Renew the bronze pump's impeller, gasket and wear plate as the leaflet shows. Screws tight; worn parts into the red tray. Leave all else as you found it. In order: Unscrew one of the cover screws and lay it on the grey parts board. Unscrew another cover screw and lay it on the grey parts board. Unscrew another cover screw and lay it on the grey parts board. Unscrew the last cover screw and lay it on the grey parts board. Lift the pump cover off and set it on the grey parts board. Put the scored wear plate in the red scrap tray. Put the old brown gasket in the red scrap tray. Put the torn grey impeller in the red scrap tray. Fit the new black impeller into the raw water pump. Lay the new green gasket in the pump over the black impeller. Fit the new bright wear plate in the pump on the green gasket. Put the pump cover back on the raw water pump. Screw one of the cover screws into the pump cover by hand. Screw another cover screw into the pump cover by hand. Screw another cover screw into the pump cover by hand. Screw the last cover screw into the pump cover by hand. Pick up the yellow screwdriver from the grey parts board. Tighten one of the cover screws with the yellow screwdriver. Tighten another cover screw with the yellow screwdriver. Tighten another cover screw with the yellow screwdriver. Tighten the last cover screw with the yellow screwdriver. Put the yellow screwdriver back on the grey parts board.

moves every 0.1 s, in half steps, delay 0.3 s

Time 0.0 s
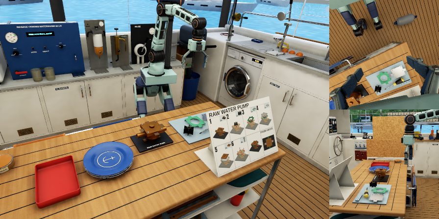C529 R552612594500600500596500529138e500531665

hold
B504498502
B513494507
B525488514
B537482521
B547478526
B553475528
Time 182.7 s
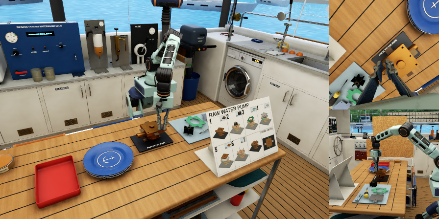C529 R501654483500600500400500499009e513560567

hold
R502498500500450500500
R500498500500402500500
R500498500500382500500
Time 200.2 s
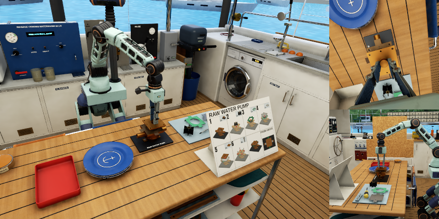C529 R493646492500600500454500589027e426550540

R592498590
R588504588
R573530573
R553560551
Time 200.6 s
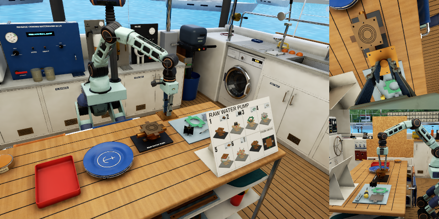C529 R513646511499600500454500589027e437553546

R526580524
R509584507
R498576500
R498564498
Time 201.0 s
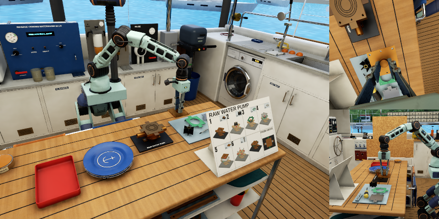C529 R527655525499600500454500589027e447559548

R498542500
R500526500
R500510500
R498502500
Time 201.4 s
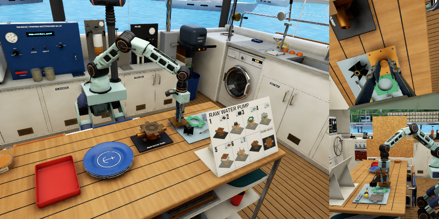C529 R527671525500600500454500589027e450564545

hold
hold
R498504500500500500519
hold
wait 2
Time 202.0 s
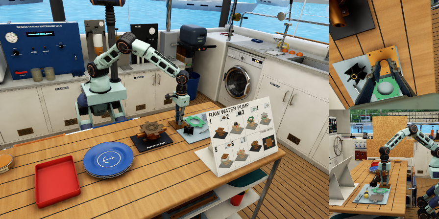C529 R527673525500600500454500589027e451565545

hold
hold
R500494500
R500482500
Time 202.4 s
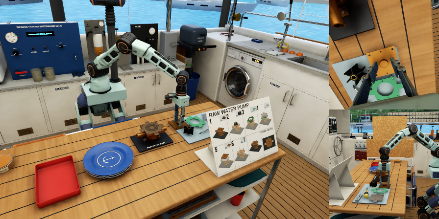C529 R527674525500600500454500589046e451565545

R500464500
R500442500
R496420494
R485402485
R462412466500500500494
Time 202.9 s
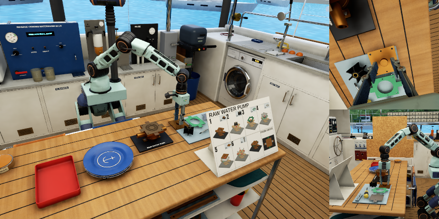C529 R527668525500600500454500589046e449562546

R436446446
R417478427500500502500
R411492422
R411498422e442484476
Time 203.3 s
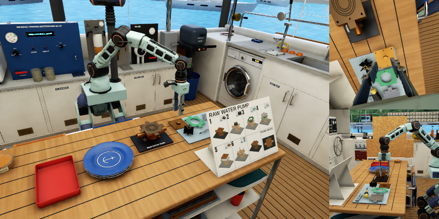C529 R521650520501600500454501589041e440554547

R409498422
R409498420
R411498422
R411498422
